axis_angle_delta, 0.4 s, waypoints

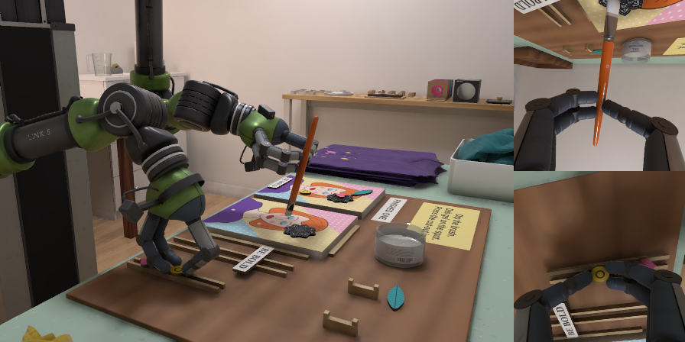R 419 -131 797, 1 0 -100, -100 7 -1, 16, tips 0 -17 129, 12 16 131, -12 16 131. L 526 55 930, 86 -38 -34, 40 91 0, 4, tips 0 11 129, 12 -10 130, -12 -9 130. Base. Camera 807 -587 1101, -48 84 -25, 87 50 0

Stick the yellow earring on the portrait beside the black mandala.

right position: -0.1 0.0 -0.1; rotation: -0.05 1.00 -0.03 0.1; gripper: 0.0; thumb: 0.0 0.5 -0.3; index: 0.0 -0.5 -0.2; middle: 0.0 -0.4 -0.2
left position: 2.4 0.0 -1.9; rotation: 0.21 0.04 0.98 0.1; gripper: 0.0; thumb: 0.0 -0.9 -0.4; index: 0.0 1.2 -0.9; middle: 0.0 1.1 -0.8
base: 0.0 0.0 0.0
